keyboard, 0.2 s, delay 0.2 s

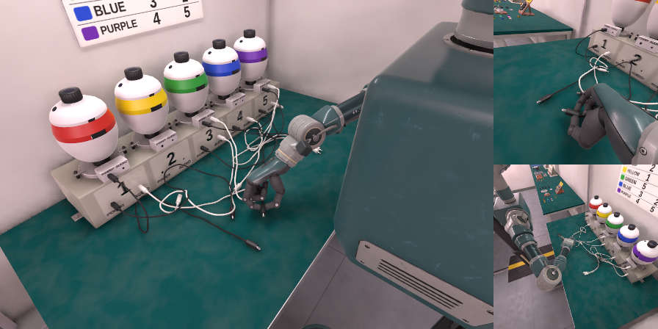R 22 514 455, -2 88 -47, -100 0 5, 1, tips 18 34 106, 19 57 108, 6 44 70, -10 40 62, -21 40 56. Base. Camera 538, -2 62 78, 100 3 0

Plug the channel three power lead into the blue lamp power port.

> r1 x1 middle 0 0 -2 ring 0 1 -2 little 0 0 -2
